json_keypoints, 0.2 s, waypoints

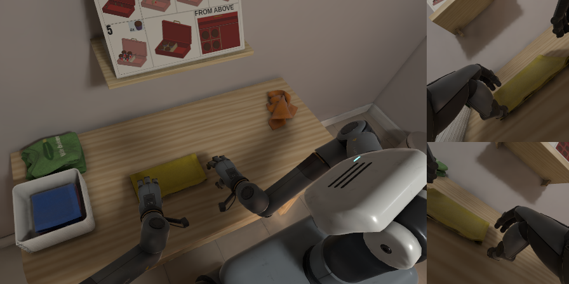R 467 -90 848, 41 5 -91, 91 -5 41, 50, tips 17 14 124, 27 80 125, 6 80 125, -16 80 121. L 486 137 850, 40 -8 -91, -90 17 -41, 49, tips 16 -14 123, 27 -79 125, 6 -80 124, -16 -80 121. Base. Camera 66 227 1757, 48 -34 -81, -46 -88 10
{"right": {"points": [418.3, -96.7, 957.5, 435.5, -88.4, 834.0, 499.0, -91.9, 862.2], "thumb": [16.6, 13.8, 123.6], "index": [26.6, 79.9, 124.8], "middle": [5.6, 80.1, 124.7], "ring": [-15.6, 80.1, 121.1]}, "left": {"points": [437.6, 146.5, 959.2, 454.9, 143.2, 835.6, 516.8, 131.2, 863.9], "thumb": [16.4, -14.0, 123.2], "index": [26.5, -79.4, 124.6], "middle": [5.6, -79.8, 124.3], "ring": [-15.5, -79.7, 121.3]}, "base": [0.0, 0.0, 0.000]}

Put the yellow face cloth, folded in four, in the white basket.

{"right": {"points": [417.2, -119.5, 967.1, 435.1, -110.9, 843.7, 498.6, -114.1, 872.5], "thumb": [16.7, 13.6, 123.6], "index": [26.3, 79.3, 124.8], "middle": [5.6, 79.1, 124.7], "ring": [-15.3, 79.5, 121.1]}, "left": {"points": [449.3, 144.7, 965.1, 460.4, 141.4, 840.5, 523.6, 122.2, 866.9], "thumb": [16.4, -12.5, 123.2], "index": [26.3, -79.5, 124.7], "middle": [5.6, -80.4, 124.3], "ring": [-15.5, -81.5, 121.3]}, "base": [0.0, 0.0, 0.001]}
